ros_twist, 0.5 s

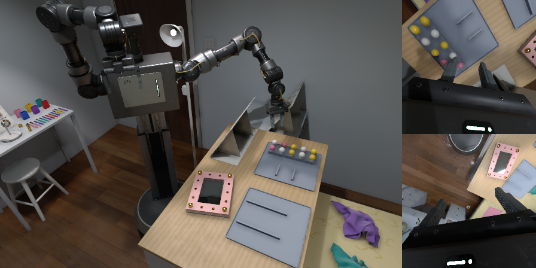R 383 -48 673, 0 0 -100, 0 100 0, 110. L 256 710 258, 30 1 -96, 3 -100 0, 46. Base. Camera 1363 79 1100, -80 13 -59, 21 98 -6

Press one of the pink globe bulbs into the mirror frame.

right_twist: {linear: {x: -0.001, y: -0.003, z: 0.000}, angular: {x: 0.00, y: 0.00, z: 0.00}}
right_gripper: {position: 0.110}
left_twist: {linear: {x: 0.004, y: -0.001, z: 0.001}, angular: {x: 0.00, y: 0.00, z: 0.00}}
left_gripper: {position: 0.046}
cmd_vel: {linear: {x: 0.001, y: 0.000}, angular: {z: 0.128}}
